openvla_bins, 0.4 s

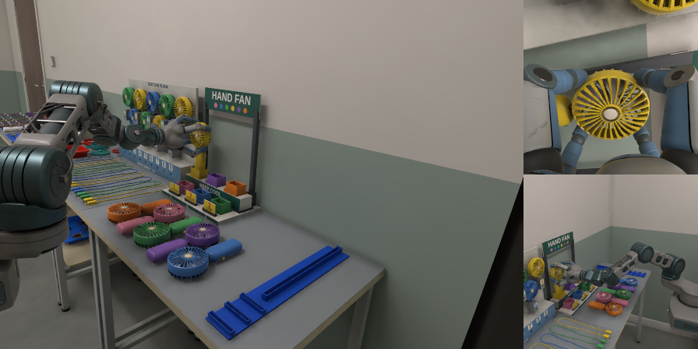R -237 -149 1208, 69 -12 71, 65 -32 -69, 88, tips 0 -52 157, 52 0 157, 0 54 157, -54 0 157. Base. Camera 464, 7 -95 -30

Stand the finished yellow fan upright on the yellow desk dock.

122 132 123 135 129 121 115 128 128 128 128 128 128 128 128 128 128 128 128 128 128 128
